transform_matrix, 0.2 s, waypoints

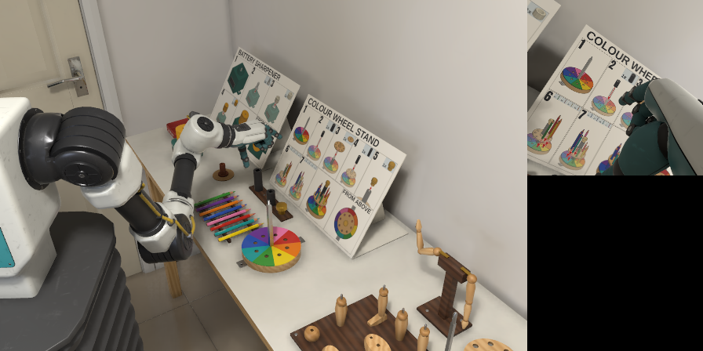R 553 -427 1006, 30 -37 -88, 42 -78 47, 72, tips 15 -12 123, 15 105 124, 6 44 75, -9 40 66, -21 39 59. Base. Camera -695 -482 1746, 83 4 -55, 1 -100 -5
matrix: 0.857 0.421 0.298 0.553 0.511 -0.775 -0.372 -0.427 0.074 0.471 -0.879 1.006; gripper: 0.072; thumb: 0.015 -0.012 0.123; index: 0.015 0.105 0.124; middle: 0.006 0.044 0.075; ring: -0.009 0.040 0.066; little: -0.021 0.039 0.059
base: 0.000 0.000 0.000

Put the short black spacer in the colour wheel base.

matrix: 0.919 0.270 0.288 0.546 0.342 -0.910 -0.235 -0.417 0.199 0.314 -0.928 0.977; index: 0.015 0.106 0.124; middle: 0.006 0.044 0.074
